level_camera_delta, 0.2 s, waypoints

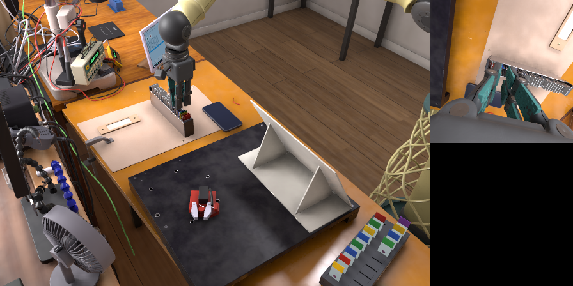R -107 704 977, 0 100 0, -58 0 82, 12. Base. Camera 824, 0 67 74, 100 1 0

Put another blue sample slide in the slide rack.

R504474491500500500500 B500500500
